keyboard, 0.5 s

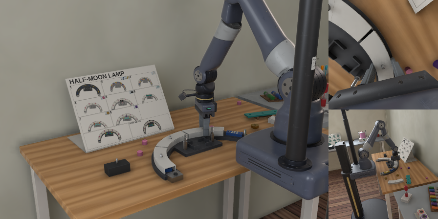R 146 583 1451, -1 100 -1, -19 1 98, 43. Base. Camera 612, 0 32 95, 100 1 0

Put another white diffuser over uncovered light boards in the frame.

> a1 f1 z10
